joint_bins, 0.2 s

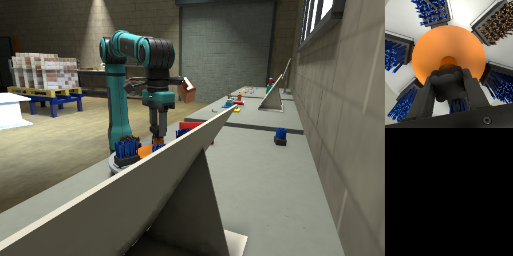R joints 48 -10 107 0 82 -100, 395 -368 133, 0 -1 -100, -79 62 -1, 38. Camera 642 -1020 331, -20 94 -26, 98 22 2

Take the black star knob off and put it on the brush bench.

128 128 126 128 130 128 63
